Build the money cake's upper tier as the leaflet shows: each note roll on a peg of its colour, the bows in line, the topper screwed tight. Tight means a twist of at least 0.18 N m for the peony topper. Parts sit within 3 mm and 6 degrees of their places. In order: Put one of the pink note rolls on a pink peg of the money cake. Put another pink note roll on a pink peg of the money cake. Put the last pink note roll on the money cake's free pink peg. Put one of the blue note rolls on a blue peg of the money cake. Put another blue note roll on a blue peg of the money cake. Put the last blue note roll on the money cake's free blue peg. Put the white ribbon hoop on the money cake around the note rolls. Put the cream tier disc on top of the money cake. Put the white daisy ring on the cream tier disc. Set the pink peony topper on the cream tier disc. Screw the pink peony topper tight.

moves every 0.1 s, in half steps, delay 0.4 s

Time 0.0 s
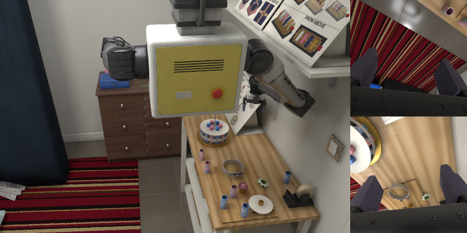C533 R611715602500600500600500490094e636658525 L505684591503600500546499411094e429614568

hold
B501500502
B503500506
B506500513
B509500519
B512500526
B515499533
B519499539
B523498545
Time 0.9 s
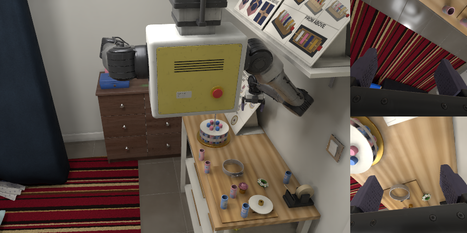C533 R608715605500600500600500493094e634658530 L502684592503600500548499413094e425614567

B527497551
B530496556
B533495561
B536492566
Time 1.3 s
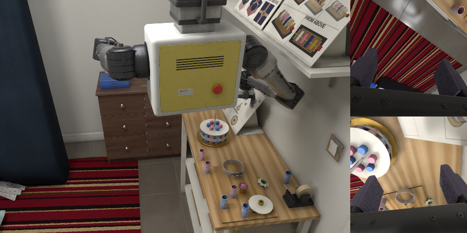C533 R594715620500600500600500502094e627658550 L490684596503600501557499418094e416614564

B540489571
B543486575
B546483578
B548479581
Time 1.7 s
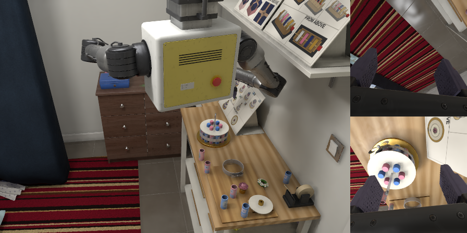C533 R569715644500600500598500519094e613658582 L471684604503600501569499428094e402614560

B549475584
B549471587
B549467588
B548463589
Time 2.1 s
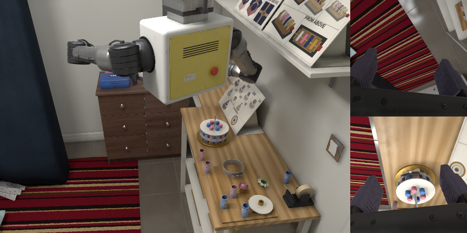C533 R539715668500600500593500537094e597658611 L450684610503600502582499442094e392614555

B546459590
B544456591
B541454590
B537452590
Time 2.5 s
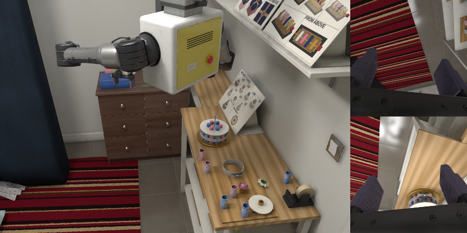C533 R492715696500600500579500561094e559658662 L422684616502600502594499467094e382614546

B533451589
B529451587
B525451584
B520452582
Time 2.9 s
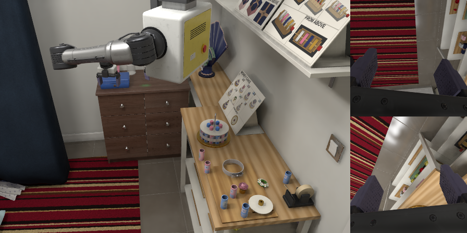C533 R455715711500600500564500577094e533658689 L405684617502600503599499489094e381614541

B516454579
B513457575
B510460571
B507463567
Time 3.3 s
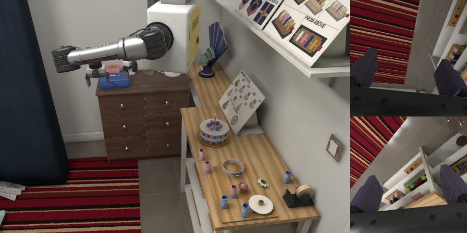C533 R412715718500600500540500592094e489658721 L390684614501600503599499517094e389614534

B504466562
B502470557
B501473552
B500477546
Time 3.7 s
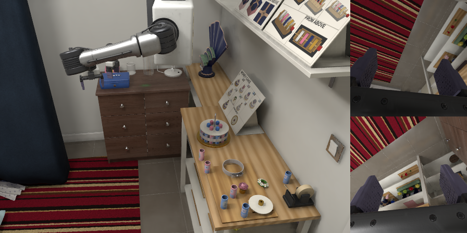C533 R384715715500600500520500598094e461658733 L385684608500600503593499537094e401614529

B499481539
B499484533
B499488527
B499491521
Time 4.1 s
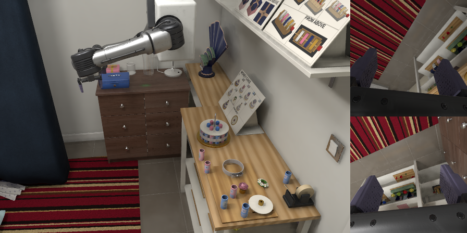C533 R367715707500600500504500600094e441658737 L384684602500600503586499551094e413614527

B499494514
B499496507
hold
hold
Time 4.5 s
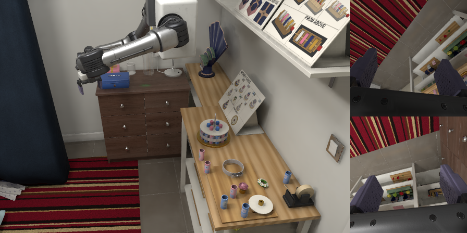C533 R359715702500600500495500600094e431658738 L385684599499600503581499559094e420614526

hold
L525510495500470500460
L548520488500438500460
L564528483500422500460
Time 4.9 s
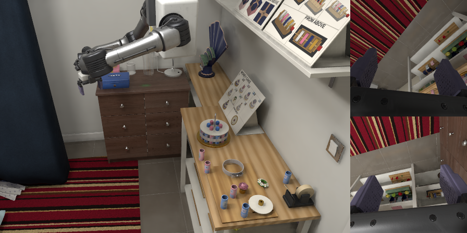C533 R357715700500600500493500600094e429658738 L386684598499600503580499560094e421614526

L565528485500420500460
L566528486500420500500
L567528484500420500500
L569528483499418498500
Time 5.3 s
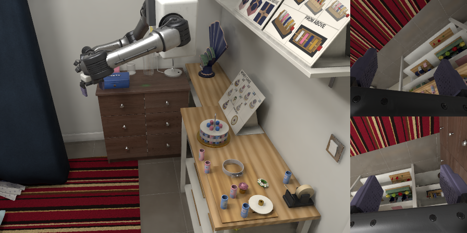C533 R357715700500600500493500600094e429658738 L392687596498600503560499580085e425618522

L570530484499418498500
L570530484500418500500
L570530482500420500500
L573530482500420500500
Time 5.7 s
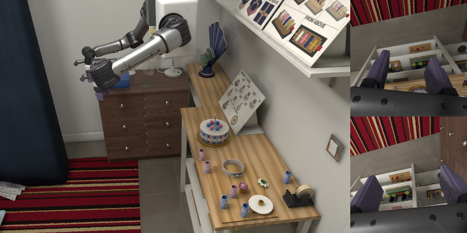C533 R357715700500600500493500600094e429658738 L406692593497600502508499600050e432627516

L575532481500420500500
L578534482500418500500
L579534481499418498500
L579534481499418498500
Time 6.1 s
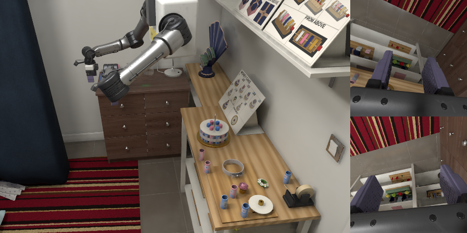C533 R357715700500600500493500600094e429658738 L420698589497600500452499588050e442638511

L581534480500420500500
L586536480498420501500
L587536479497420499500
L589536478495420499500
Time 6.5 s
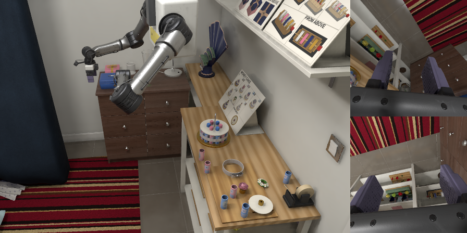C533 R357715700500600500493500600094e429658738 L436705585498600498412499547050e457649507

L589536478489422497500
L592538478488424495500
L593538477486426492500e580520501
L594538474484430489500
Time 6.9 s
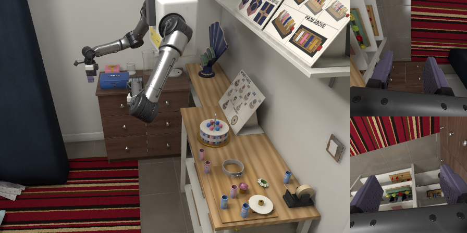C533 R357715700500600500493500600094e429658738 L453712581500600496400499492050e476657504

L593536477483432487500
L594536479484436484500
L596536478485438479500
L596536478486442476500
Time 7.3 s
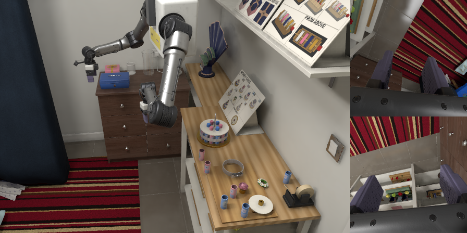C533 R357715700500600500493500600094e429658738 L473720576508599488418500442050e493662504

L597536480489446474500
L598536481492450470500
L600536480493452469500e545482490
L603536481495454468500
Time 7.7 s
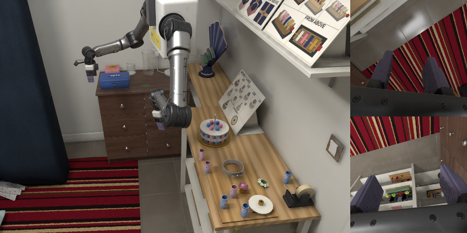C533 R357715700500600500493500600094e429658738 L492728571527595485452500412050e508663504

L604536480497458467500
L606540479500464468500
L603542481502470471500
L592546483503478477500
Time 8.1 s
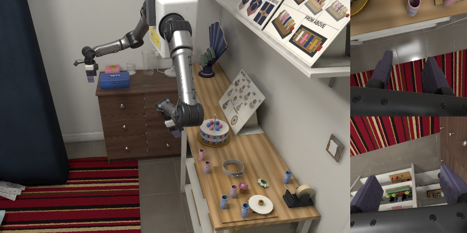C533 R357715700500600500493500600094e429658738 L512735567550586493486500401050e519659502

L572544485502488485500
L541528490502494492500
L514510496
L500502500500500500500
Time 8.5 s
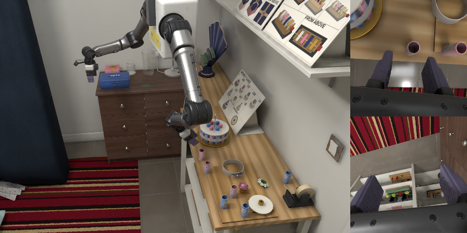C533 R357715700500600500493500600094e429658738 L534744563568573507511500401050e526657502

hold
L498504501
L497524499
L496544500500500500473
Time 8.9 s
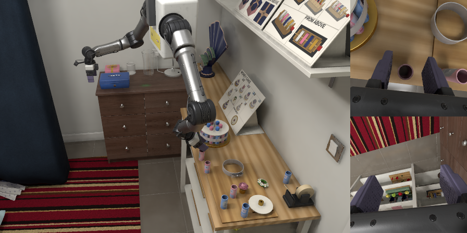C533 R357715700500600500493500600094e429658738 L541749561571569511515500401050e528657503

L497540502
L498522501
hold
hold
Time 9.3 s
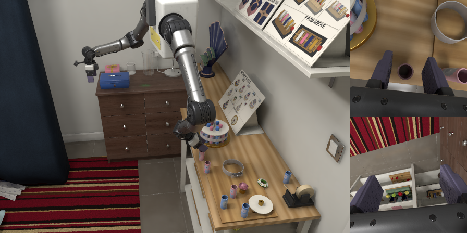C533 R357715700500600500493500600094e429658738 L541752561571569511515500401050e527660505

L500500500
hold
hold
L500500500500500500493
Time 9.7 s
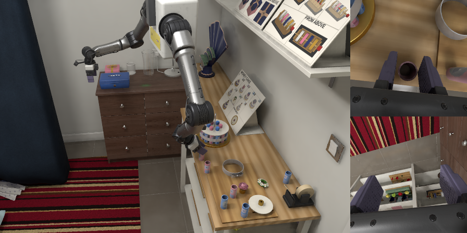C533 R357715700500600500493500600094e429658738 L541756561571569511515500401030e526662507

L500500500500500500504
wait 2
L509472515
L520442534
L534422554
L541420566
L547420575e525494506
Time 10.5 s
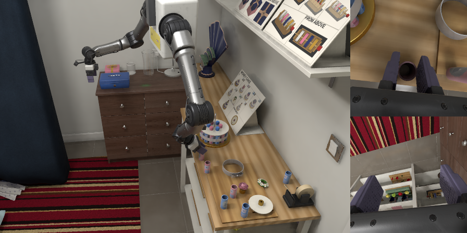C533 R357715700500600500493500600094e429658738 L541754562571569511515500401029e527661507

L549420575
L549422578
L550422580
L548424581
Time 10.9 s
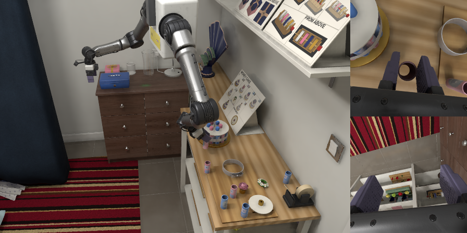C533 R357715700500600500493500600094e429658738 L549738575571570510515500401029e532658506

L548424581
L551428582
L551434582
L547460575
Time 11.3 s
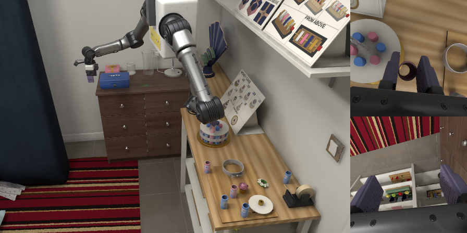C533 R357715700500600500493500600094e429658738 L559722591571570510515500401029e539660511

L539484565
L523498540e509516534
hold
hold
